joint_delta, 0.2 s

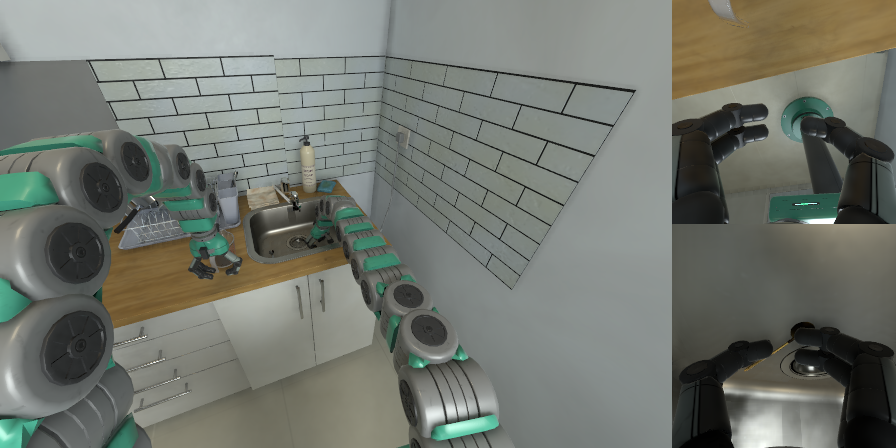R joints 4 31 -3 0 10 23 -119, 946 -139 8, 32 19 -93, -50 87 0, 20, tips 0 -19 130, 12 18 131, -12 18 131. L joints -5 9 2 22 -4 22 87, 603 183 241, 0 0 -100, -14 -99 0, 30, tips 0 25 130, 12 -23 131, -12 -23 131. Camera 35 -20 797, 78 -19 -60, -23 -97 0

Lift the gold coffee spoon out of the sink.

R506498496502499504484500t500500500i500500500m500500500 L500500500500500500500499t500500500i500500500m500500500
